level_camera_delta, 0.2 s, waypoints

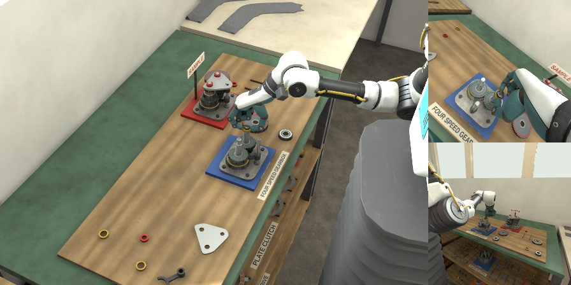R 95 957 1014, -4 98 -21, -98 0 19, 11, tips 18 28 107, 18 63 108, 6 45 63, -10 43 56, -22 41 51. Camera 1074, 0 70 71, 100 -1 0

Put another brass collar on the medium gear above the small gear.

R500509500500501500489t500506497i501491496m500500500r500500500l500500500
